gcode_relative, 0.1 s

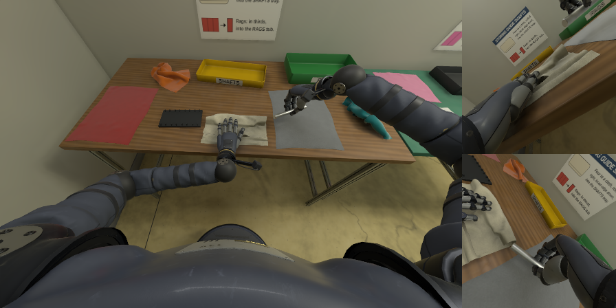R 597 -208 925, 5 2 -100, 87 50 5, 9, tips 15 37 123, 20 62 125, 4 62 124, -13 61 122, -28 61 109. L 509 18 807, 48 0 -88, -88 0 -48, 30, tips 56 -104 74, 27 -144 96, 4 -153 101, -18 -145 97, -40 -123 85. Base. Head 3 58. Camera 119 3 1352, 53 3 -85, 5 -100 0

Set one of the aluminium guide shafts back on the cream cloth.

T1 G91 G1 X0.0 Y0.0 Z0.0 A0.0 B0.0 C0.0 S0.0
T1 M100 (thumb) -1.6 -0.1 -0.3
T1 M100 (index) 0.5 -1.4 -1.4
T2 G91 G1 X4.8 Y0.8 Z0.6 A0.0 B0.0 C0.0 S29.3
T2 M100 (index) 1.1 0.2 0.0
